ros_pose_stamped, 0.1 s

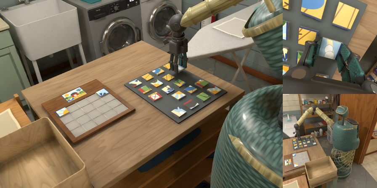R 732 -356 56, 0 0 -100, -2 -100 0, 50. Base. Camera -112 534 794, 64 -48 -59, -65 -76 -8
pose: {position: {x: 0.7316, y: -0.3562, z: 0.0563}, orientation: {x: 1.000, y: -0.011, z: 0.001, w: 0.001}}
gripper: {position: 0.0495}
base: {forward: 0.0000, left: 0.0000, turn_left: 0.000}

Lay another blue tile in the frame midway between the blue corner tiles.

pose: {position: {x: 0.7430, y: -0.3179, z: 0.0679}, orientation: {x: 0.999, y: 0.054, z: 0.001, w: 0.000}}
gripper: {position: 0.0457}
